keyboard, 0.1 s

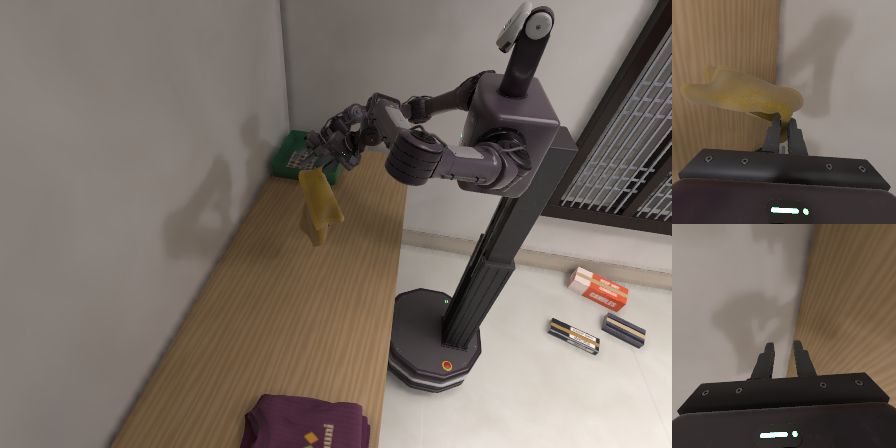R -129 794 1155, -76 61 -21, 62 78 3, 27. L -31 645 907, -69 71 15, -69 -71 15, 10. Base. Camera 1145, 2 70 71, 100 -2 0

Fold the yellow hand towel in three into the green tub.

L> x4
